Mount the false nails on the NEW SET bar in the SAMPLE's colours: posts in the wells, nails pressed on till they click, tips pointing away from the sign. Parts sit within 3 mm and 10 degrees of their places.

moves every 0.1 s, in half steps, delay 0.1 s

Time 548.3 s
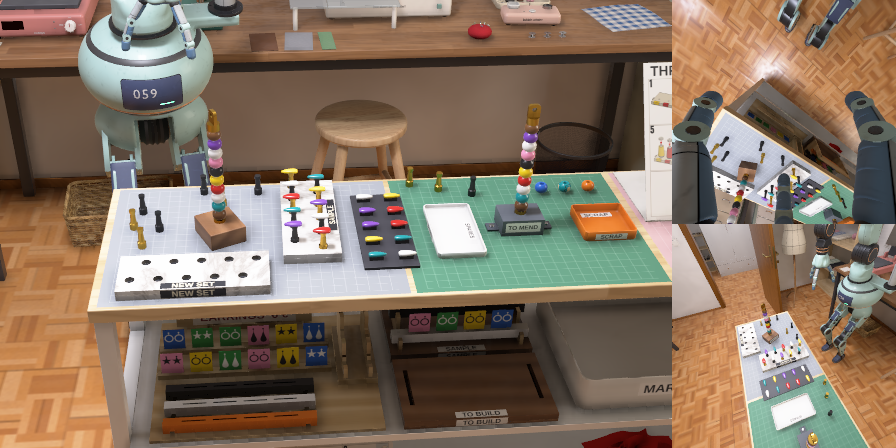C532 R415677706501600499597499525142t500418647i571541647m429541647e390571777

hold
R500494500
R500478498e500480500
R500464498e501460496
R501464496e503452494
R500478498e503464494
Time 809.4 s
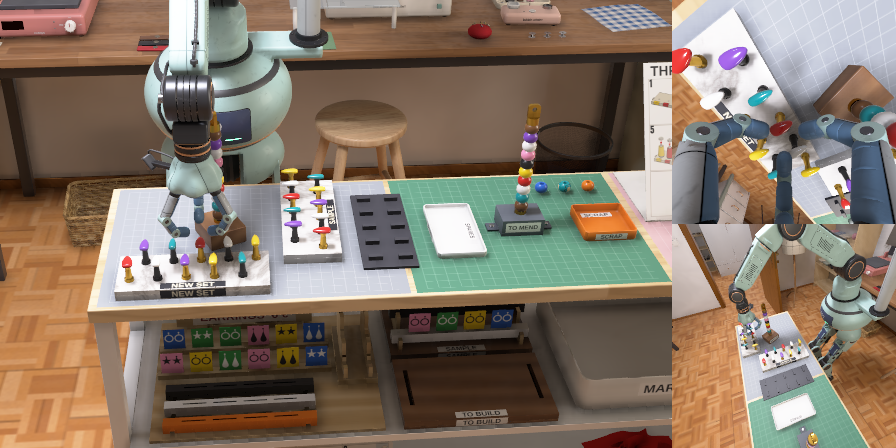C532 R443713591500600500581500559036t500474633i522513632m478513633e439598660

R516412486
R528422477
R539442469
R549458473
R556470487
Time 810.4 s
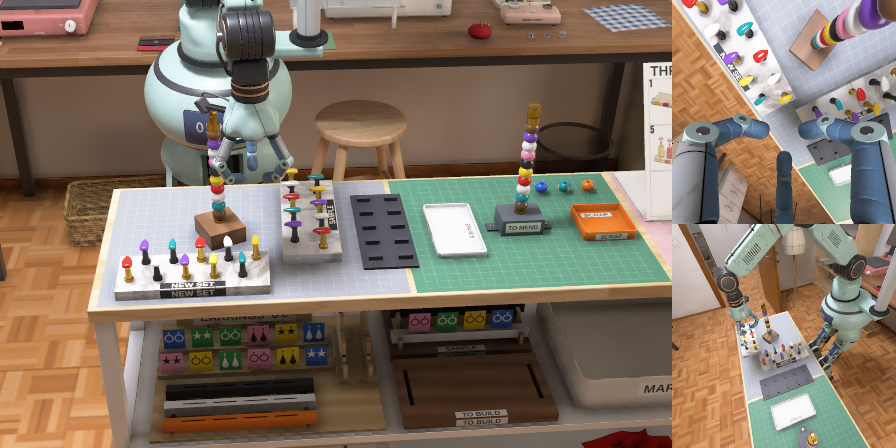C532 R472691594500600500581500559036t500474633i522513632m478513633e451590668

R547516537
R531520525
R518520514
R508516506
hold
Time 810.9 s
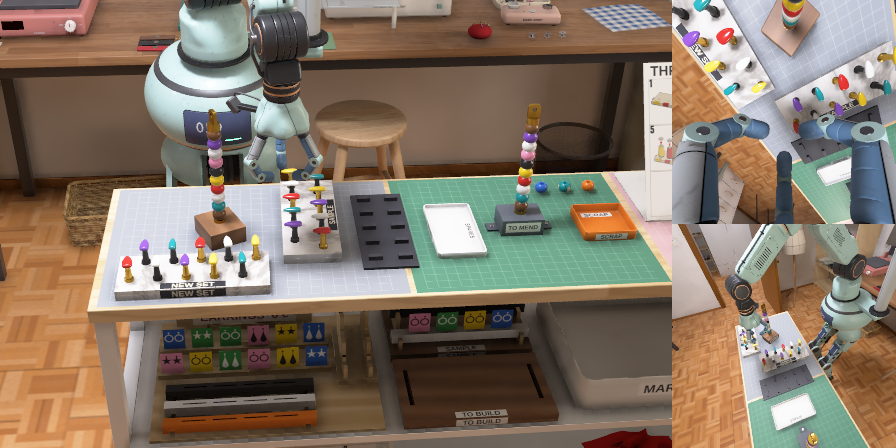C532 R480695600500600500581500559036t500474633i522513632m478513633e454589670

hold
hold
hold
hold
hold
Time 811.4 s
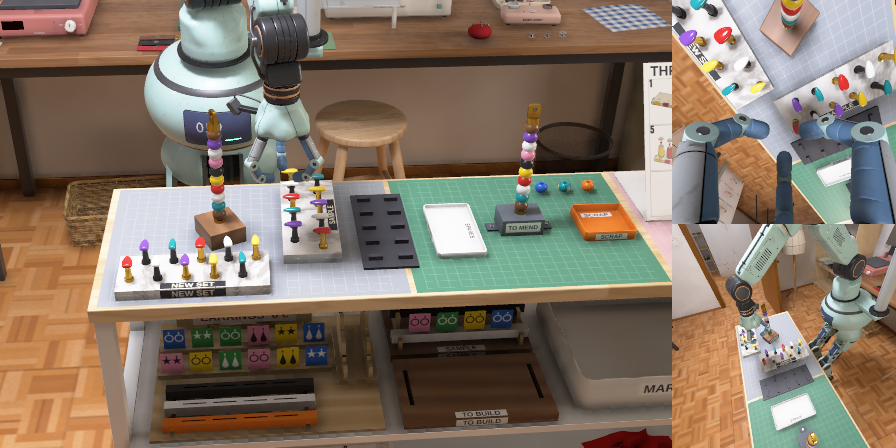C532 R480695600500600500581500559036t500474633i522513632m478513633e454589670

hold
hold
hold
hold
hold
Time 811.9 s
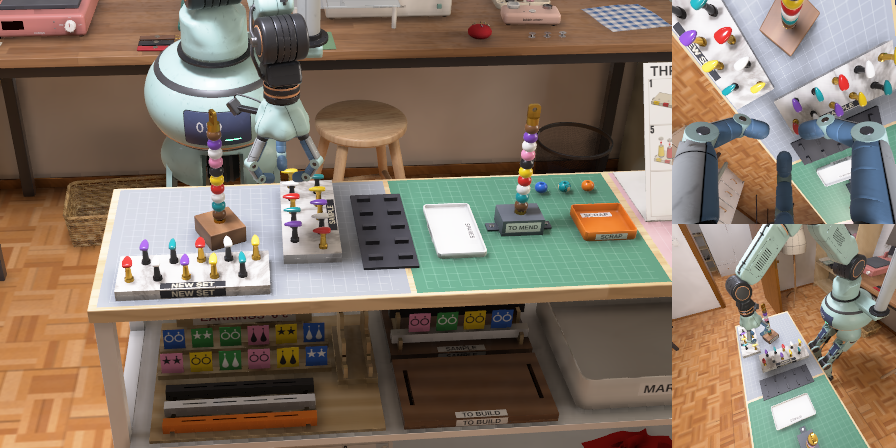C532 R480695600500600500581500559036t500474633i522513632m478513633e454589670

done
